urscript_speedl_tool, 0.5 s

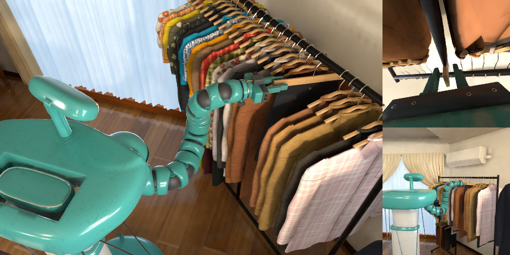R 285 803 910, 97 5 24, -24 0 97, 33. Camera 2213, -3 75 66, 100 4 0

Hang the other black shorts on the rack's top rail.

speedl(in_tool([0.003, 0.000, -0.005, 0.00, 0.01, 0.00]), a=5)
rq_move(152)
